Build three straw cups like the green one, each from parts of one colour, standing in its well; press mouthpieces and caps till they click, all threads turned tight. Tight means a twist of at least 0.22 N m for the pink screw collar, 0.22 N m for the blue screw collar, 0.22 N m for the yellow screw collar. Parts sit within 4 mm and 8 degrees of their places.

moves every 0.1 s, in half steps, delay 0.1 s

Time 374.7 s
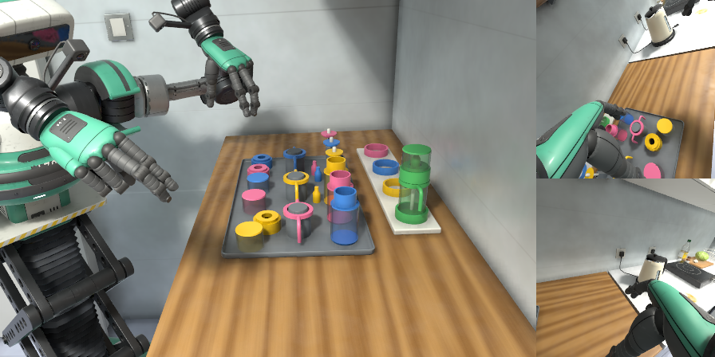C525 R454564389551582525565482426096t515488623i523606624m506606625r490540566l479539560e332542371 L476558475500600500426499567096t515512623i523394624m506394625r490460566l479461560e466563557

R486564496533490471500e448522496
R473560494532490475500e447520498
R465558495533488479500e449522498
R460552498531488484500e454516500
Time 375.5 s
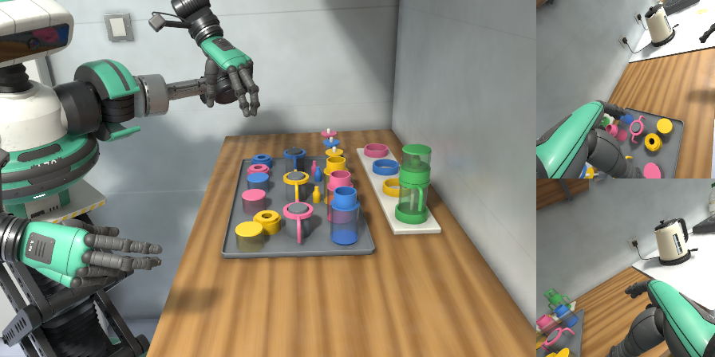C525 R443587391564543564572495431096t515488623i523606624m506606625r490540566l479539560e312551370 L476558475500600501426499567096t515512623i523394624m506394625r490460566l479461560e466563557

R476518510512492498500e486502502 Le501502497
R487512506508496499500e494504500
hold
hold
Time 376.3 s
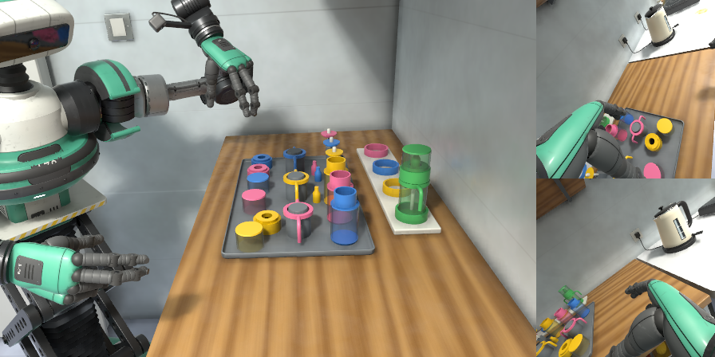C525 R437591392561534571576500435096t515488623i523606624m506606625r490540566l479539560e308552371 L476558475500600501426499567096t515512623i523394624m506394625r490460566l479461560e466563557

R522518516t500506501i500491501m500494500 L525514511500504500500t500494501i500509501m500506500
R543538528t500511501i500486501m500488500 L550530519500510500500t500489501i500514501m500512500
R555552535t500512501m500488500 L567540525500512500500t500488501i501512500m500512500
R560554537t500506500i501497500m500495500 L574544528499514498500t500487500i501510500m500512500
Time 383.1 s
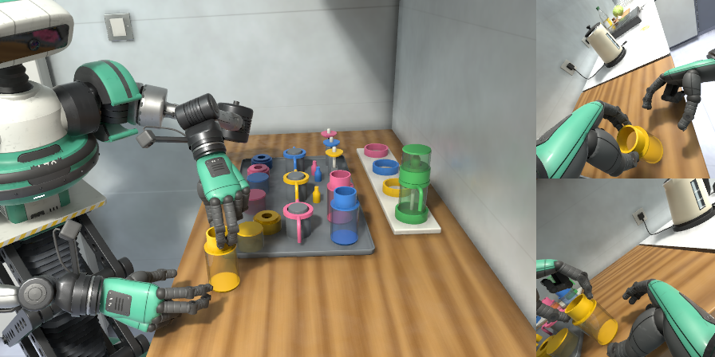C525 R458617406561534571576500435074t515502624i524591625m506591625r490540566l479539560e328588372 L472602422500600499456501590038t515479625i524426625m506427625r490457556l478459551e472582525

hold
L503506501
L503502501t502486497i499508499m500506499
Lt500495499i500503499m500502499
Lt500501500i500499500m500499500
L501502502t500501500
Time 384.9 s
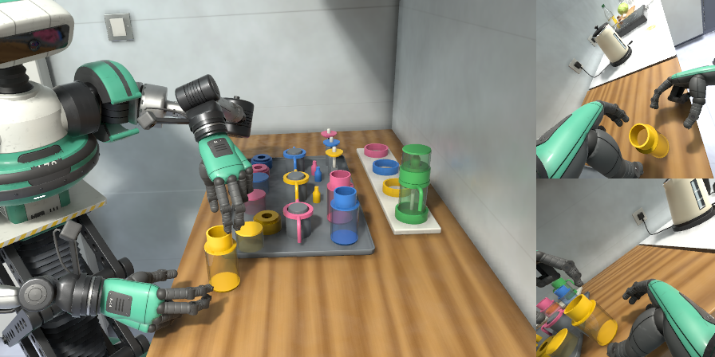C525 R458617406561534571576500435074t515502624i524591625m506591625r490540566l479539560e328588372 L474594427500600500451500587069t515495625i524411625m507411625r490460565l479461559e472579525

L541510588500468500500
L542516591501468502500
L542516590503468501500
L542516590502468499500e473470586
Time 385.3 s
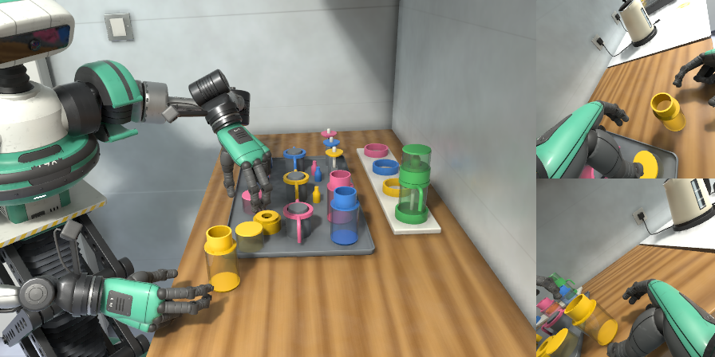C525 R458617406561534571576500435074t515502624i524591625m506591625r490540566l479539560e328588372 L483596446500600499432500574070t515496625i524411625m507410625r490460566l479461559e470577542

L542516590500466500500
L540516590500466500500
L542516590502468499500
L542514590502468499500
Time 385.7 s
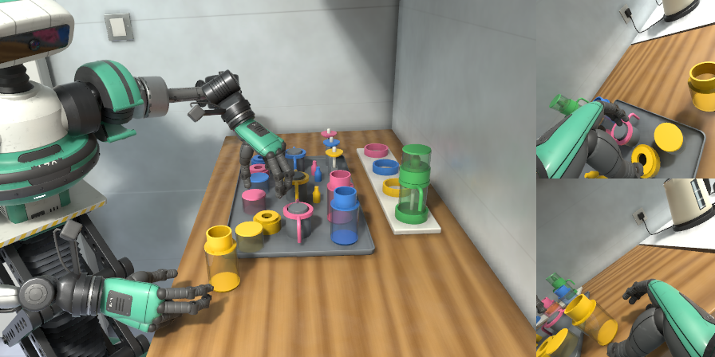C525 R458617406561534571576500435074t515502624i524591625m506591625r490540566l479539560e328588372 L492599465500600499416501554070t515496625i524411625m507410625r490460566l479461559e463570561

L542514590500468500500
L542514590500468500500
L542516590501468502500
L542516590501466502500
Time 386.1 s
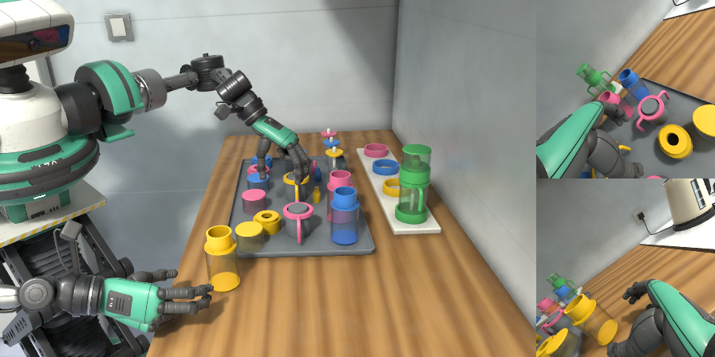C525 R458617406561534571576500435074t515502624i524591625m506591625r490540566l479539560e328588372 L501603485500600499405500533070t515496625i524411625m507410625r490460566l479461559e453559574

L541516588502468499500
L537512576502472499500e471478520
L528510560500478500500
L515504533500488500500
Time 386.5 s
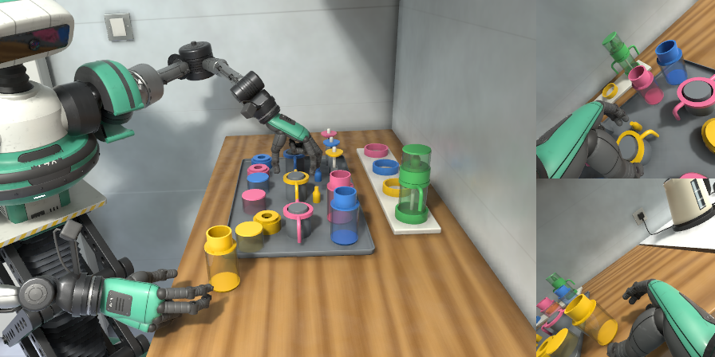C525 R458617406561534571576500435074t515502624i524591625m506591625r490540566l479539560e328588372 L509606502500600500401500511070t515496625i524411625m507410625r490460566l479461559e445551580

L504502511
L500500500
hold
hold
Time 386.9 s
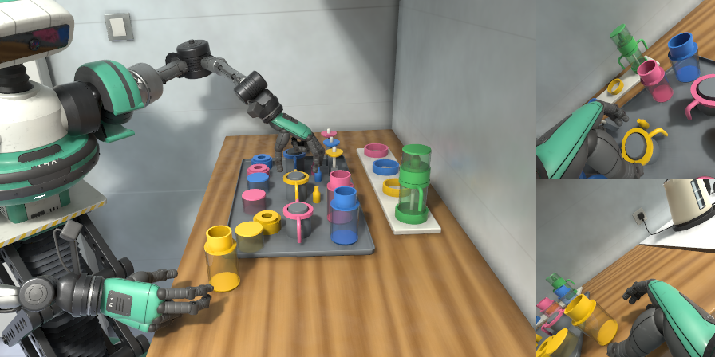C525 R458617406561534571576500435074t515502624i524591625m506591625r490540566l479539560e328588372 L511606505500600500400500507070t515496625i524411625m507410625r490460566l479461559e443550581

hold
L495510504
L491522505
L493528504
L496526501
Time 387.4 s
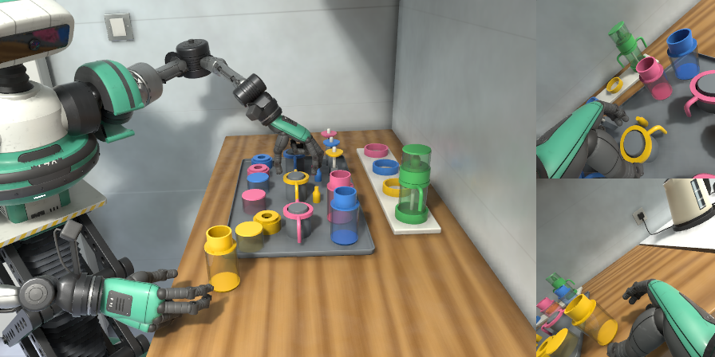C525 R458617406561534571576500435074t515502624i524591625m506591625r490540566l479539560e328588372 L510609506500600500400500508070t515496625i524411625m507410625r490460566l479461559e443550582

L498516501
hold
hold
Lt500498500i500502500m500503500
Lt500492500i500508500m500508500
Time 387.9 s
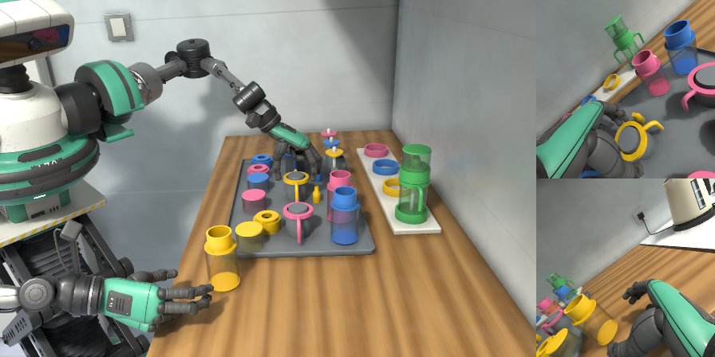C525 R458617406561534571576500435074t515502624i524591625m506591625r490540566l479539560e328588372 L509612506500600500400500508070t515496625i524411625m507410625r490460566l479461559e443550582

Lt500489500i500512500m500512500
Lt500499500i500501500m500501500
L500500500t501494500i500501500m500501500r500500499l500500499
Lt501485499i499504500m500504499r500500497l500500497
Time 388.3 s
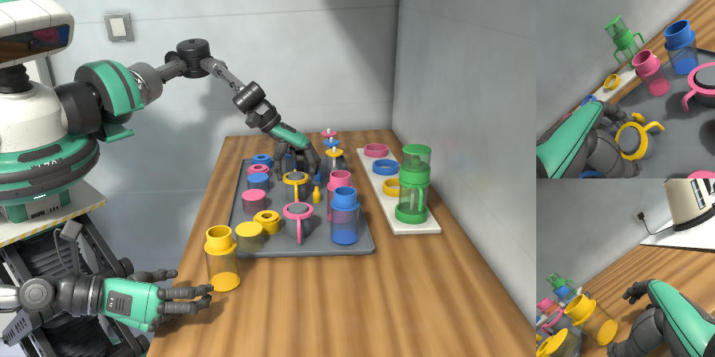C525 R458617406561534571576500435074t515502624i524591625m506591625r490540566l479539560e328588372 L509612506500600500400500508059t515491625i524417626m507418625r490460566l479461559e443550582

L500494500t501481498i499508499m499508498l501500497
L500466500t501484498i499509499m499508498r500500497
L500434500t501482497i499512499m500511498r500500497l501499497
L497410497
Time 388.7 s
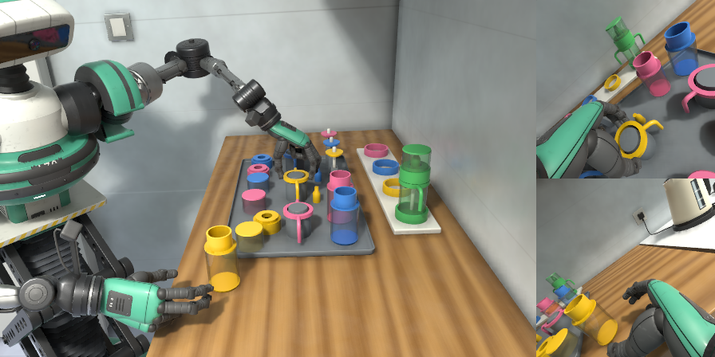C525 R458617406561534571576500435074t515502624i524591625m506591625r490540566l479539560e328588372 L510610506500600500400500507056t515488625i523416625m506417625r490460563l479461556e442549582

L493402485r500500497l500500498
L479424454500510500500r500500497l500500498
L465456423500520500500
L457478407500526500500
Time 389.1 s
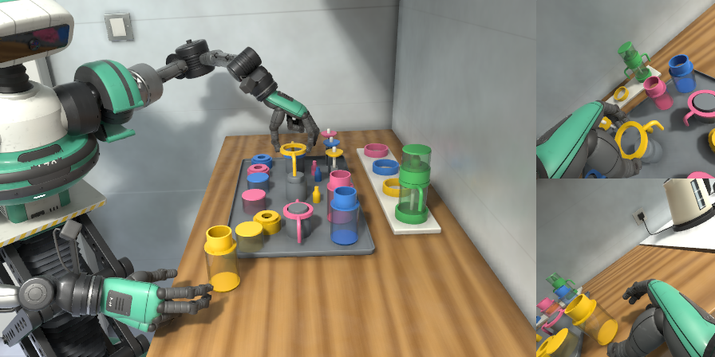C525 R458617406561534571576500435074t515502624i524591625m506591625r490540566l479539560e328588372 L507591502500600500401500510056t515489624i524417625m506419625r491460559l479461553e444551581

L458488402500526500500t500480498m500509499r499499498l500499499
L455492401500524500500
L455492401500524500500
L455490401500524500500r500499499l500499499e557554410
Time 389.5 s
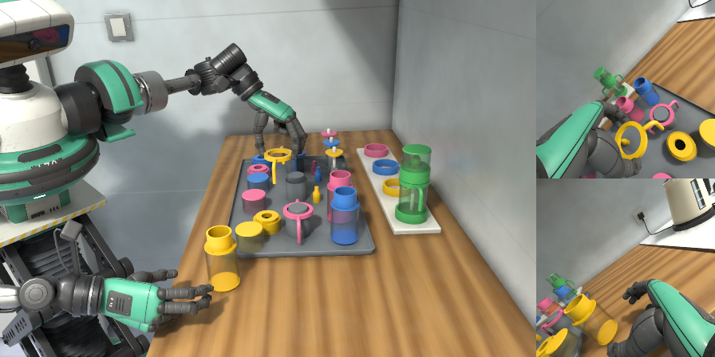C525 R458617406561534571576500435074t515502624i524591625m506591625r490540566l479539560e328588372 L498588481500600500404500528056t515489624i524417625m506418625r490459557l479460552e458563569

L455492401500524500500
L455490399500526500500
L453492402498526501500r500498499
L453492402498524501500
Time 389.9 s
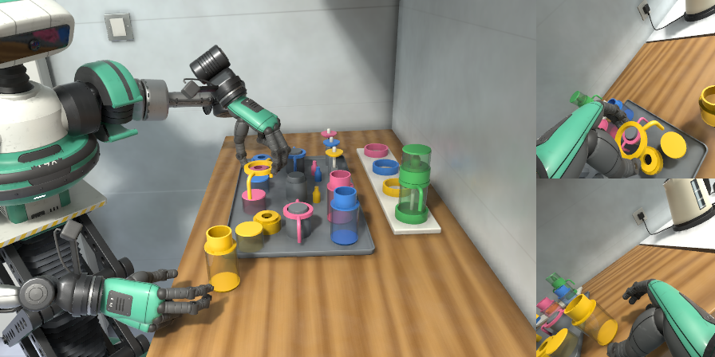C525 R458617406561534571576500435074t515502624i524591625m506591625r490540566l479539560e328589372 L489586459500600501411500546056t514489624i524417625m506418625r490459556l478459551e469574548

L455492401500524500500
L455490401500524500500
L456492403498524501500
L460504416498522501500e499500431
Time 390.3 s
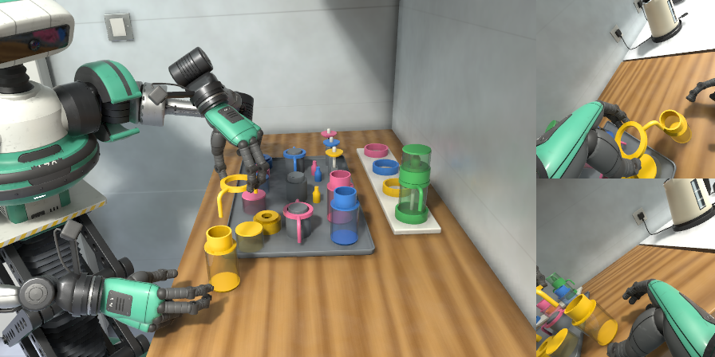C525 R458617406561534571576500435074t515502624i524591625m506591625r490540566l479539560e328588372 L479584438500600501421499561056t514489624i524417625m506418625r490457556l478459551e473577526

L468518435498518501500e497502453
L481534460497510499500
L492546482
L498550494
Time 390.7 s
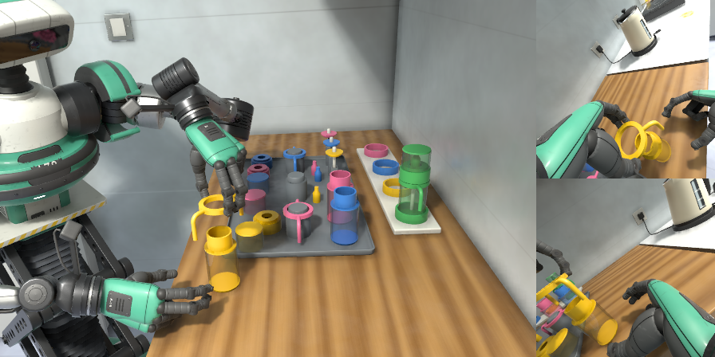C525 R458617406561534571576500435074t515502624i524591625m506591625r490540566l479539560e328589372 L472588423500600501429500571056t514489624i524417625m506418625r490457556l478459551e472578515

L501548502500500500500
L499530503
hold
hold
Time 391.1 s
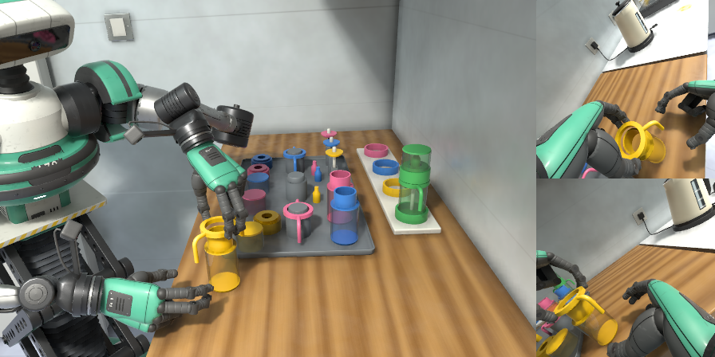C525 R458617406561534571576500435074t515502624i524591625m506591625r490540566l479539560e328589372 L472597423500600500430500571056t514489624i524417625m506418625r490457556l478459551e472582517

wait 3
L501498502t502481497
hold
L500498500
hold
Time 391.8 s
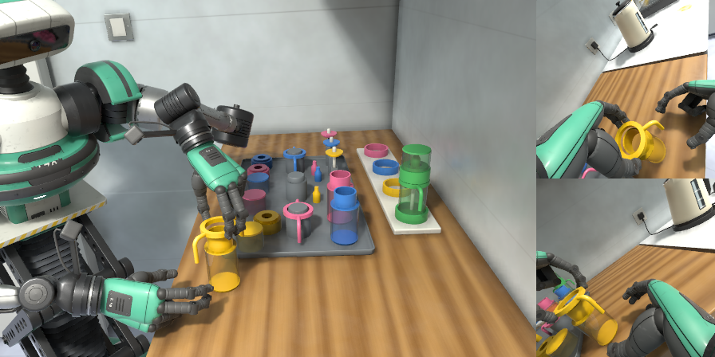C525 R458617406561534571576500435074t515502624i524591625m506591625r490540566l479539560e328589372 L472597423500600500430500571056t515489624i524417625m506418625r490457556l478459551e472582517

hold
L500502500
L499504498
L500506500
L500508500
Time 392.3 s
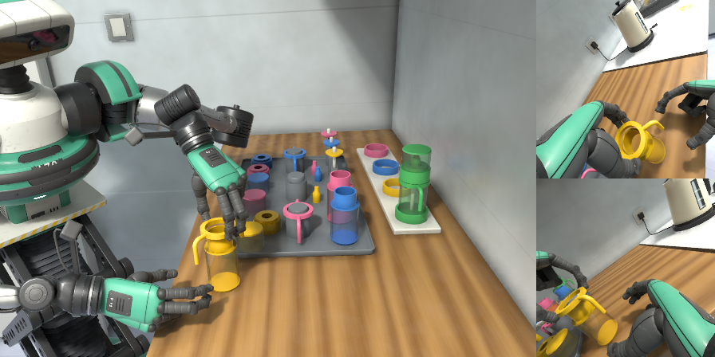C525 R458617406561534571576500435074t515502624i524591625m506591625r490540566l479539560e328589372 L472597422500600500430500571056t515489624i524417625m506418625r490457556l478459551e472582517

L500508500
L500508500
hold
hold
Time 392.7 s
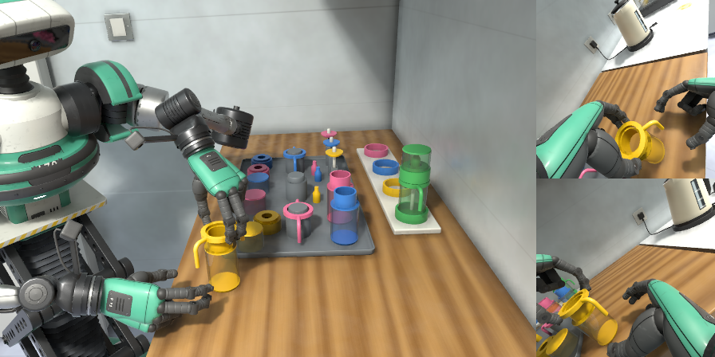C525 R458617406561534571576500435074t515502624i524591625m506591625r490540566l479539560e328589372 L472599422500600500430500571056t515489624i524417625m506418625r490457556l478459551e471583517

hold
L500514500
L500528500
L498528501
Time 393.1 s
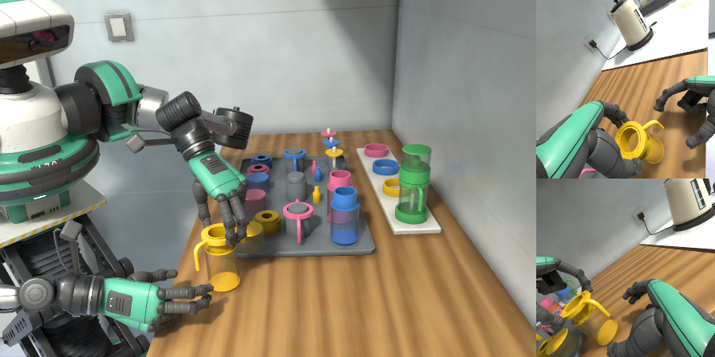C525 R458617406561534571576500435074t515502624i524591625m506591625r490540566l479539560e328589372 L472601422500600500430500571056t515489624i524417625m506418625r490457556l478459551e471584518

L498520501t501485499i499508500m500507499
L500510500t500495500i500503500m500502500
Lt500501500i500499500m500499500
Lt500501500
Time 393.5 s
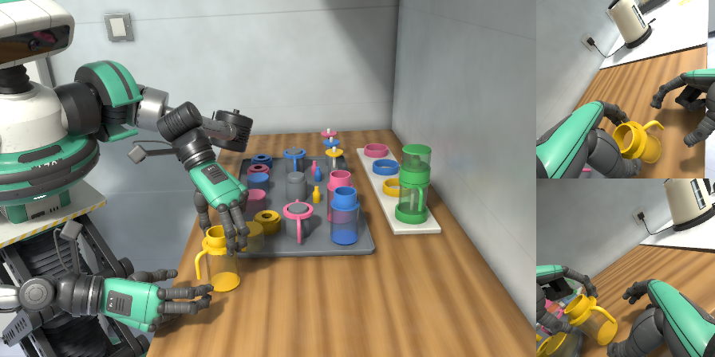C525 R458617406561534571576500435074t515502624i524591625m506591625r490540566l479539560e328589372 L472605422500600500430500571057t515490624i524417626m506418625r490457556l478459551e471586519

Lt500501500i500498500m500498500
Lt500502500i500498500m500498500
Lt500505500i500495500m500495500r500501501l500501501
Lt500504500i500496500r500501502l501502503
Lt500502500i500498500r500502506l501502505
Lr500501504
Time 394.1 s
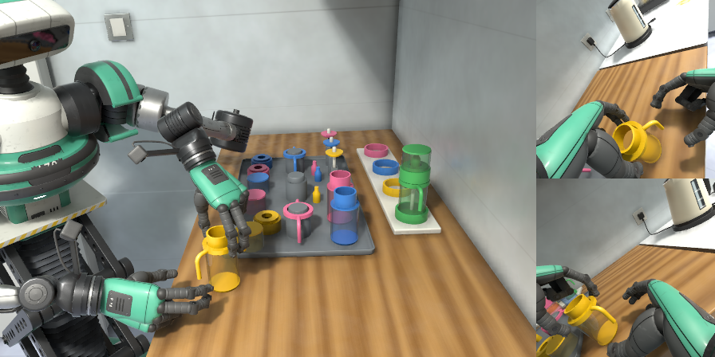C525 R458617406561534571576500435074t515502624i524591625m506591625r490540566l479539560e328589372 L472605422500600500430500571068t515495624i524411625m506412625r490458558l479460553e471586519

L498494501r500503504
L498468501r500502503l500500502
L502442506t500497500i500502500m500503500r500500505l500500504
L521446531500504500500t500491500i500508500m500508500
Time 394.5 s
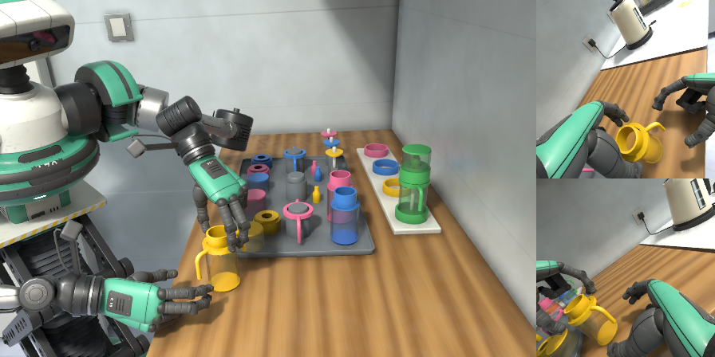C525 R458617406561534571576500435074t515502624i524591625m506591625r490540566l479539560e328589372 L472601422500600500430500571068t515495624i524412625m506412625r490461563l479461557e471585518

L538464559500506500500t500488500i500512500m500512500e506478563
L551484580500508500500t500488500i500512500m500512500e500480590
L554494588500508500500t500490500i500512500m500512500
L554498590500508500500t500491500i500512500m500512500
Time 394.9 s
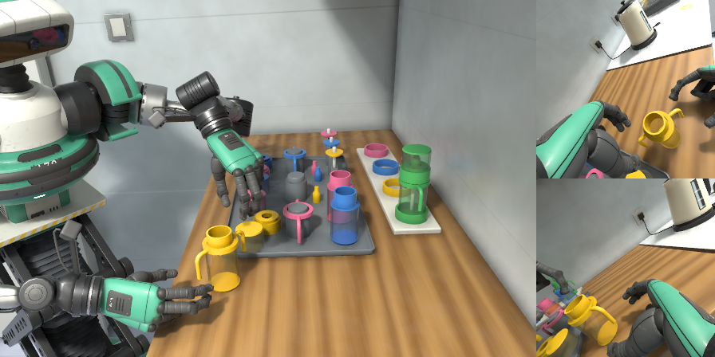C525 R458617406561534571576500435074t515502624i524591625m506591625r490540566l479539560e328588372 L481594436500600500433500574042t515482624i524425626m506425625r490460566l479461560e472580529

L556498587500508500500t500491500i500511500m500507500
L556498587500508500500t500491500i500506500m500506500
L556498587500508500500t500499499i500502499m500503499
L556498587500508500500t501493498i499505498m500507498r500500498l500500498
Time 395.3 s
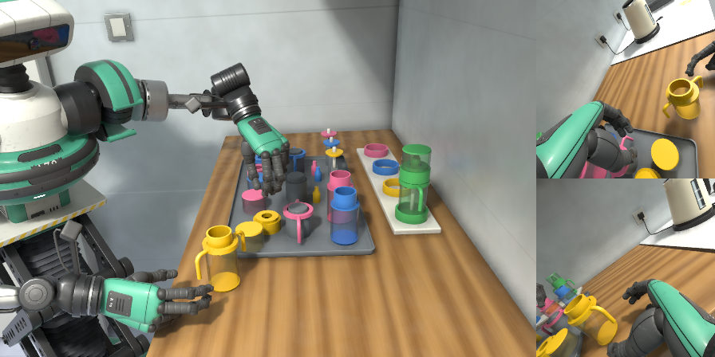C525 R458617406561534571576500435074t515502624i524591625m506591625r490540566l479539560e328588372 L492594454500600500438500578021t515472624i524436626m506436626r490460566l479461560e467576551

L556500587500508500500t500499500i500501500m500501500r499500500l501500500
L556500587502508499500t500494499i500503500m500502500r500500499l500500499
L556498587502508499500t501489497i499505499m500504498r500500497l500500498
L556498587500508500500t500501500i500499500m500499500r500500501l500500501
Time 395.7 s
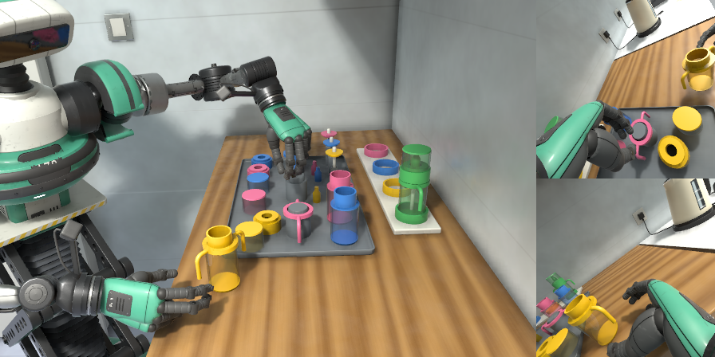C525 R458617406561534571576500435074t515502624i524591625m506591625r490540566l479539560e328588372 L504594473500600500443500582013t515467623i524439625m506439625r490460565l479461559e459566568

L556500587500508500500t500504502m500497501
L556500587500508500500i501496501r500500502e471468526
L556498587500508500500e480484517
L556498587500510500500e487490511
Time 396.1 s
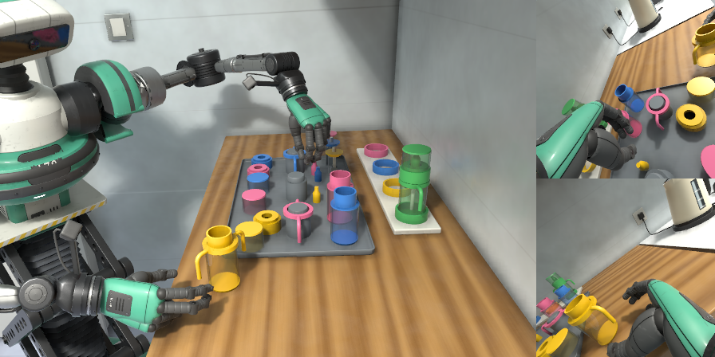C525 R458617406561534571576500435074t515502624i524591625m506591625r490540566l479539560e328588372 L516594492500600500448500585016t515469624i524438625m506437625r490460566l479461560e451556576

L556500587502510499500
L554502588502508499500
L552500584502508499500
L547500573502508499500
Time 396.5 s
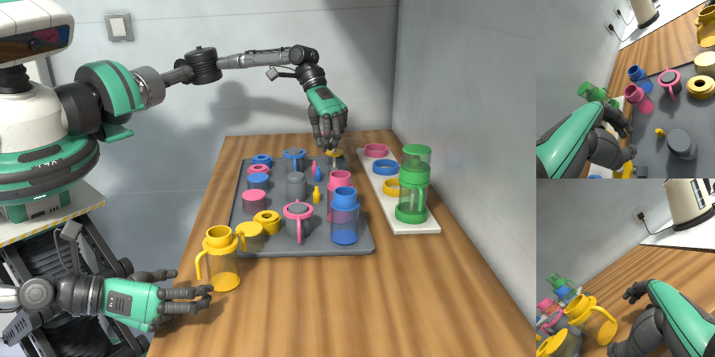C525 R458617406561534571576500435074t515502624i524591625m506591625r490540566l479539560e328589372 L528594511500600500453500588017t515469625i524438625m506437625r490460566l479461560e449555577

L537500557500506500500
L521500533
hold
hold
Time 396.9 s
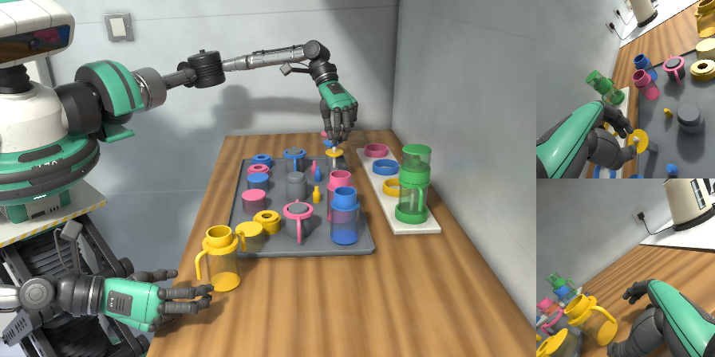C525 R458617406561534571576500435074t515502624i524591625m506591625r490540566l479539560e328588372 L535594521499600499457500590017t515469625i524438625m506437625r490460566l479461560e451557576

L497498499
hold
hold
L501512497
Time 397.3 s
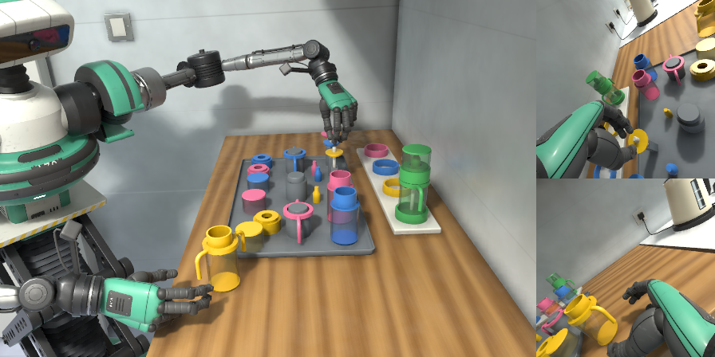C525 R458617406561534571576500435074t515502624i524591625m506591625r490540566l479539560e328588372 L535594521500600500456500590017t515469625i524438625m506437625r490460566l479461560e451557576

L500522494
L501528496
L500526500
L500514500
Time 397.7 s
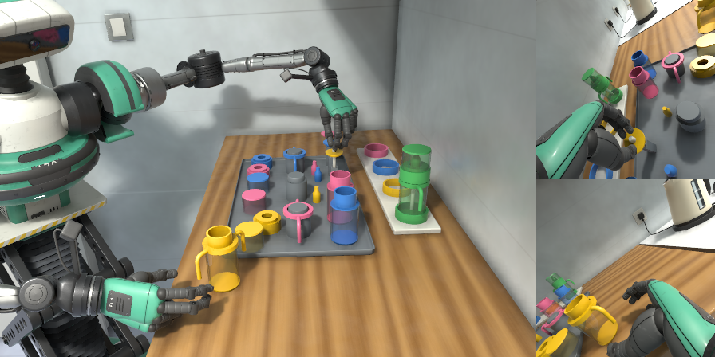C525 R458617406561534571576500435074t515502624i524591625m506591625r490540566l479539560e328588372 L535599520500600500456500590017t515469625i524438625m506437625r490460566l479461560e451557576

hold
hold
Lt500496500i500502500m500502500
Lt500494500i500504500m500505500
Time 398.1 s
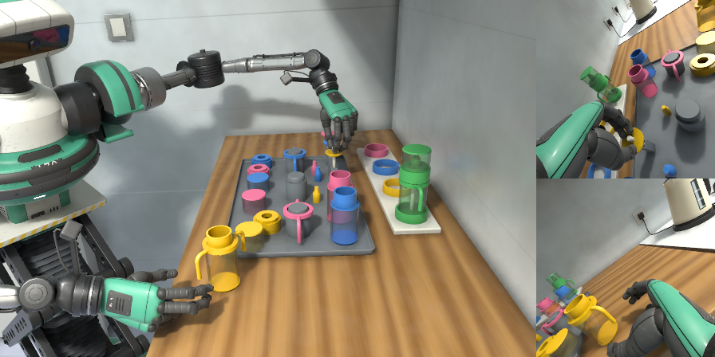C525 R458617406561534571576500435074t515502624i524591625m506591625r490540566l479539560e328588372 L535600520500600500456500590016t515469625i524438625m506437625r490460566l479461560e451557576

Lt500494500i500504500
Li500504500m500505500
Lt500496499i499502500m500501500l500500499
Lt500490497i499504499m500504499r500500498l500500498
